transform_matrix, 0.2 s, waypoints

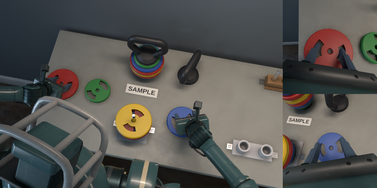R 398 -318 75, 60 23 -77, 37 -93 1, 56. L 458 193 16, 61 -18 -77, -28 -96 1, 56. Base. Camera -74 -231 1335, 38 7 -92, 19 -98 1
right matrix: 0.709 0.369 0.601 0.398 0.290 -0.929 0.229 -0.318 0.643 0.012 -0.766 0.075; gripper: 0.056
left matrix: 0.741 -0.279 0.611 0.458 -0.212 -0.960 -0.182 0.193 0.637 0.005 -0.771 0.016; gripper: 0.056
base: 0.000 0.000 0.000

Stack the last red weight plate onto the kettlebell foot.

left matrix: 0.742 -0.278 0.610 0.458 -0.211 -0.960 -0.181 0.193 0.637 0.005 -0.771 0.016; gripper: 0.016
